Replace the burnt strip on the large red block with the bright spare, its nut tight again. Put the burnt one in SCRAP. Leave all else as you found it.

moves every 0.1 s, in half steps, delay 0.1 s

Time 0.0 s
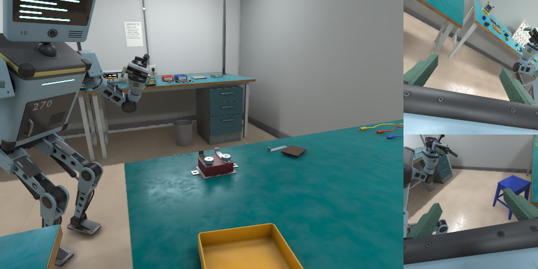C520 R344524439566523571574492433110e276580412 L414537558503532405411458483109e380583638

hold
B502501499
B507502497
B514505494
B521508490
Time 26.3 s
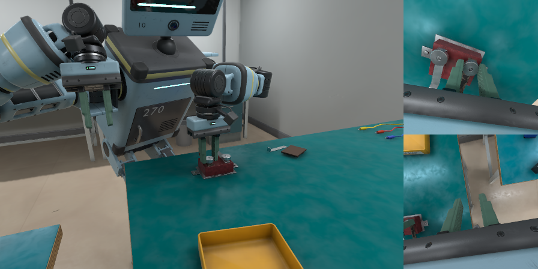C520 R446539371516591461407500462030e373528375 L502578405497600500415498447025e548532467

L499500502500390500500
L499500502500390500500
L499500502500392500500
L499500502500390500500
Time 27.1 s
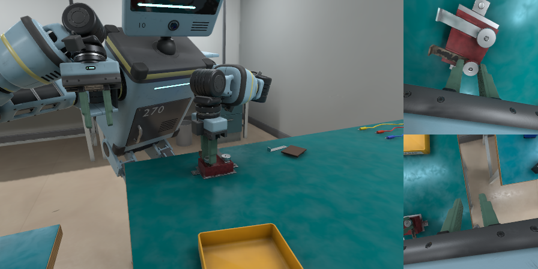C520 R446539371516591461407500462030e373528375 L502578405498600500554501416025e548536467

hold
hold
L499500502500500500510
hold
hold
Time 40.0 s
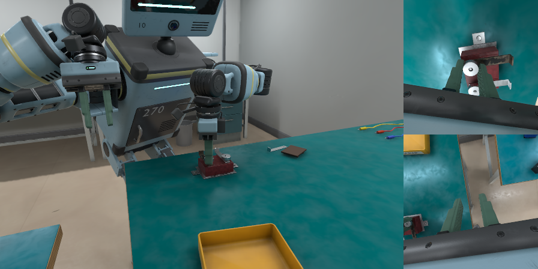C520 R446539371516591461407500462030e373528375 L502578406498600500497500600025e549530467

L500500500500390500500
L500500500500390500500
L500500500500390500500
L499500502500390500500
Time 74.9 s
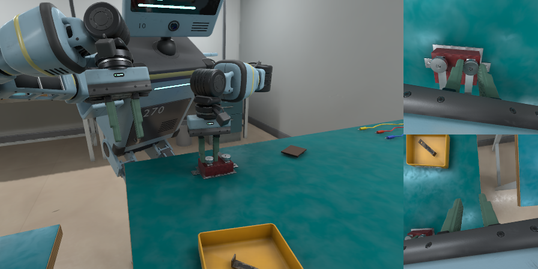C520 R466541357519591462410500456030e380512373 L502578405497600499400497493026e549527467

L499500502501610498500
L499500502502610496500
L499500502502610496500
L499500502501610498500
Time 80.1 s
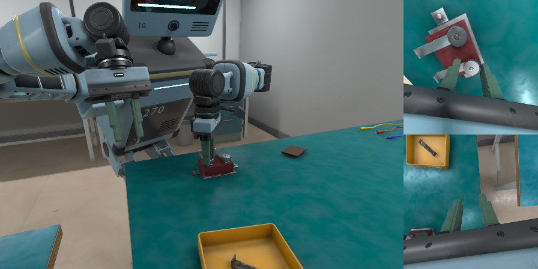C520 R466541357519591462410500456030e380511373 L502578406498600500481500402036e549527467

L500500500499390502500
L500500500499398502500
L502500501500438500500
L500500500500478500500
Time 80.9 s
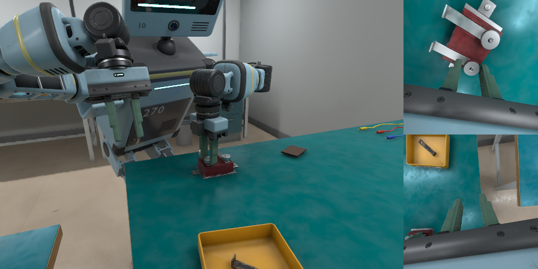C520 R466541357519591462410500456030e380511373 L502578406498600500558501418026e549527467

hold
L499500502500508500500
L499500502500548500500
L499500502501588498500
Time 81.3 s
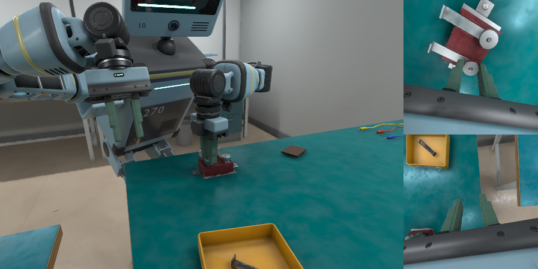C520 R466541357519591462410500456030e380511373 L502578406498600500552501415025e549527467

L499500502501606498500
L498500504501612498500
L498500504503612499500
L498500504503612499500
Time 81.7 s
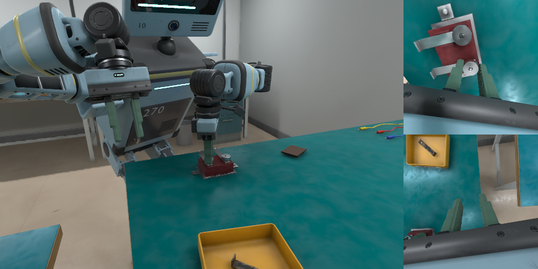C520 R466541357519591462410500456030e380511373 L502578405498600500476499403025e549527467

L498500504503612499500
L498500504503612499500
L498500504503612499500
L498500504501612498500
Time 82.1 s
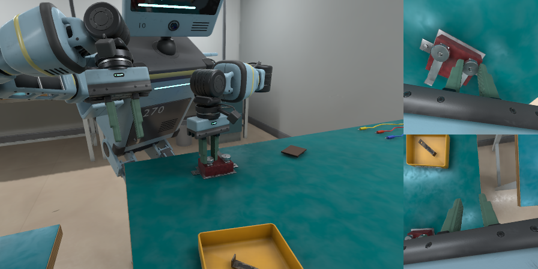C520 R466541357519591462410500456030e380511373 L502578405497600500412498452025e549527467

L498500504501612498500
L498500504502610496500
L498500504502612496500
L498500504501612498500
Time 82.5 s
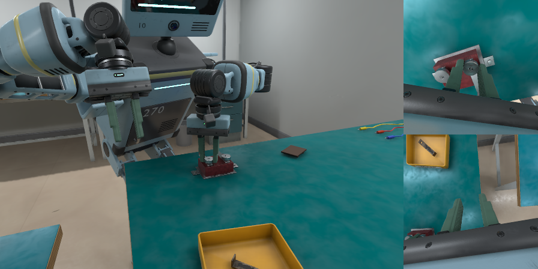C520 R466541357519591462410500456030e380511373 L502578405497600500405498532025e549527467

L498500504501612498500
L498500504501612498500
L498500504501612498500
L498500504501612498500
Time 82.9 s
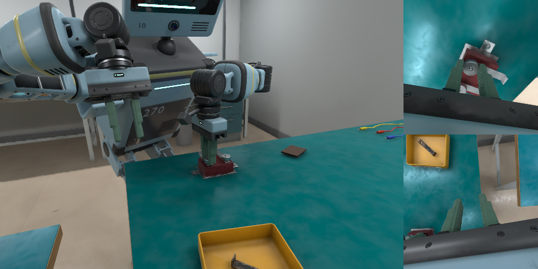C520 R466541357519591462410500456030e380511373 L502578405497600500460499592025e549527467

L499500502501612498500
L499500502501612498500
L499500502501612498500
L499500502501612498500
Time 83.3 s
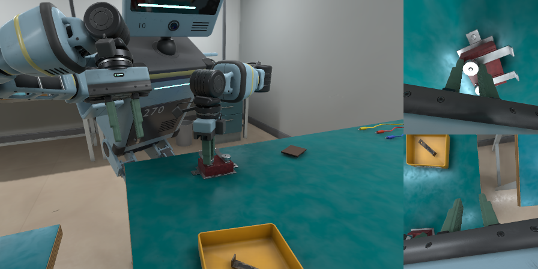C520 R466541357519591462410500456030e380511373 L502578405498600500541501591025e549527467

L499500502500612500500
L499500502501612498500
L499500502501612498500
L499500502501610498500
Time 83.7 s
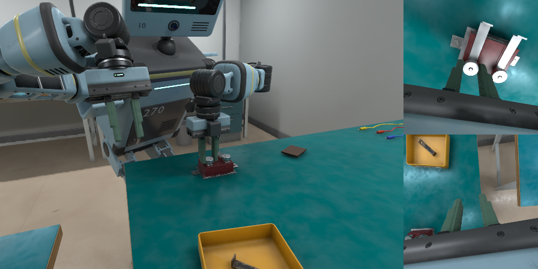C520 R466541357519591462410500456030e380511373 L502578406498600500595502530025e549527467

L499500502501610498500
L499500502501604498500
L499500502501566498500
hold
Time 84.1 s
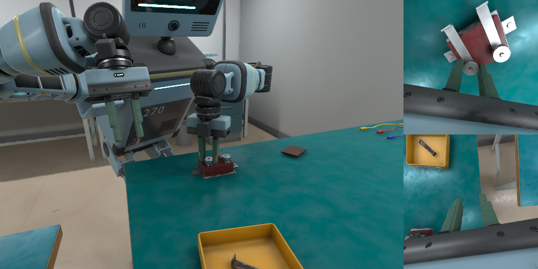C520 R466541357519591462410500456030e380511373 L502578406497600500589502455025e549527467

hold
hold
L499500502501500498510
hold
hold
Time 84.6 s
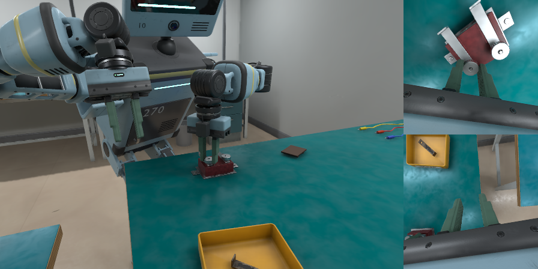C520 R466541357519591462410500456030e380511373 L502578406497600500588502452028e549527467

hold
L500500500500476500500
L500500500500432500500
L500500500500400500500
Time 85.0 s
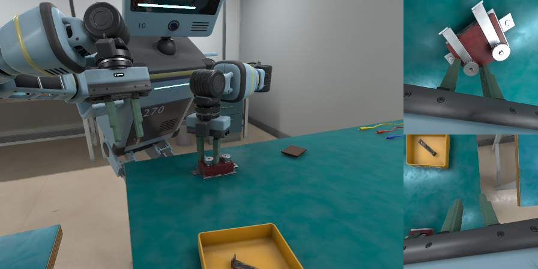C520 R466541357519591462410500456030e380511373 L502578406498600500591502458035e549527467

L500500500500392500500
L500500500500392500500
L500500500500390500500
L500500500500390500500
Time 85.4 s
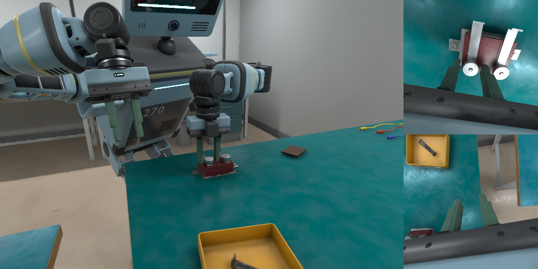C520 R466541357519591462410500456030e380511373 L502578406498600501594502534035e549528467

L500500500498390499500
L500500500498390499500
L500500500500390500500
L500500500500390500500e500494500
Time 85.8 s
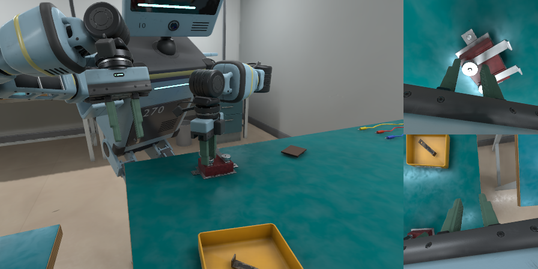C520 R466541357519591462410500456030e380511373 L502578406499600500537500593035e549528467

L500500500498392499500
L500498500498390499500
L500498500499390502500
L500500500499390502500
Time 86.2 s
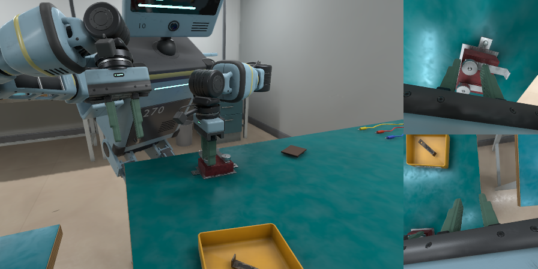C520 R466541357519591462410500456030e380512373 L502578406499600500457499590035e549527467

L500502500500390500500
L500500500500392500500
L500500500498392499500
L500500500498390499500
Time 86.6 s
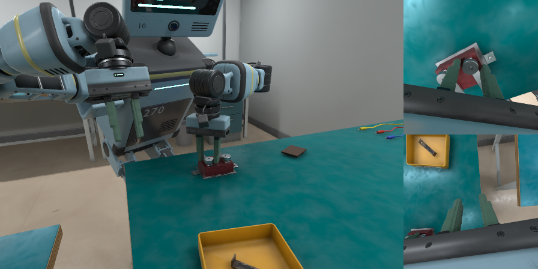C520 R466541357519591462410500456030e380512373 L502578406498600501404498529035e549527467

L500500500500390500500
L500500500500390500500
L500500500500390500500
L500500500500392500500e498494499
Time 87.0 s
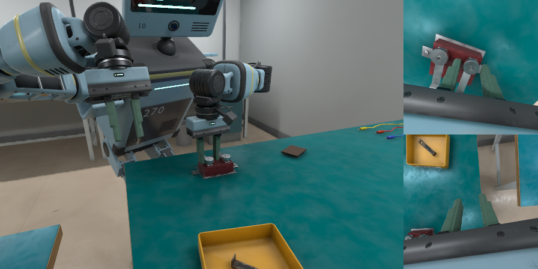C520 R466541357519591462410500456030e380512373 L502578406498600500414499448035e549528467

L500500500500390500500
L500500500498390499500
L500502500498390499500
L500500500500390500500
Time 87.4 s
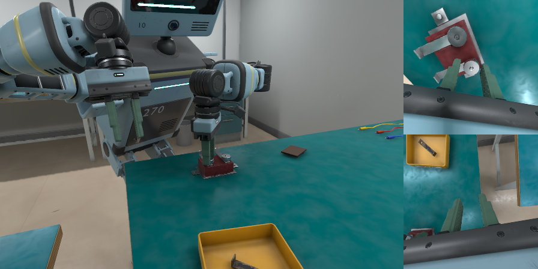C520 R466541357519591462410500456030e380511373 L502578406498600500480500402035e549527467

L500500500500390500500
L500500500500416500500
L500500500500460500500
hold
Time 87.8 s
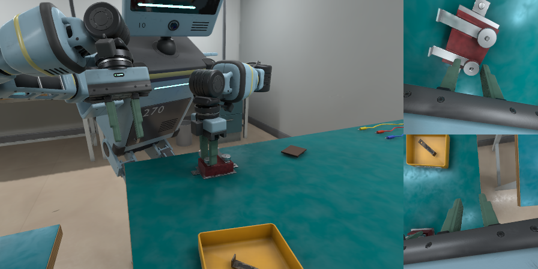C520 R466541357519591462410500456030e380511373 L502578406499600501553501415035e549527467

hold
L500500500500500500481
hold
hold
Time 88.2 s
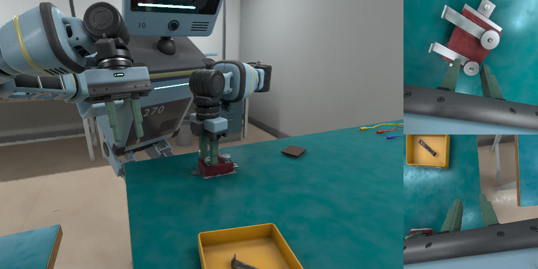C520 R466541357519591462410500456030e380511373 L502578406498600501557501418034e549527467

hold
L499500502500526500500
L499500502502570501500
L499500502502600501500
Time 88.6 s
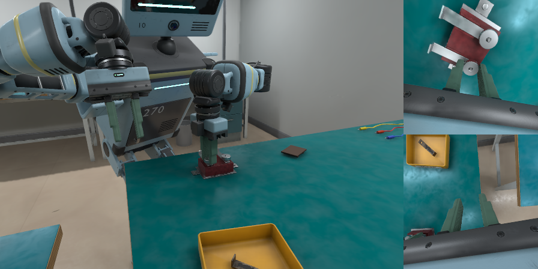C520 R466541357519591462410500456030e380511373 L502578406499600500551501414025e549527467

L498500504502610501500
L498500504502610501500
L498500504503610499500
L498500504503610499500
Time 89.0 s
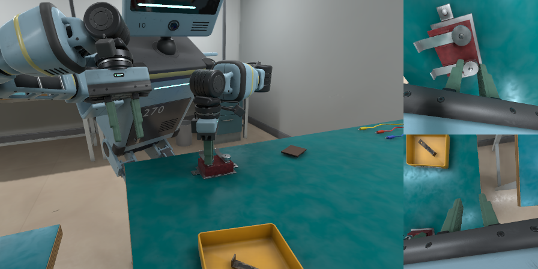C520 R466541357519591462410500456030e380511373 L502578405498600500475499403025e549527467

L498500504503612499500
L498500504503612499500
L498500504503610499500
L498500504503610497500
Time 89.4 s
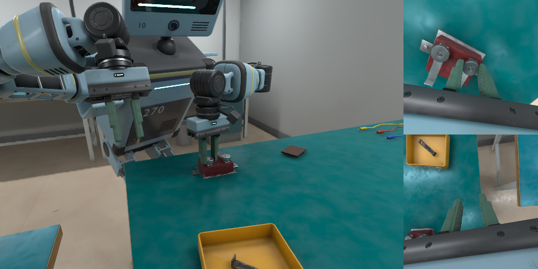C520 R466541357519591462410500456030e380511373 L502578405498600499412498453025e549527467

L498500504503612497500
L498500504503600499500
L498500504501580498500
L498500504501568498500
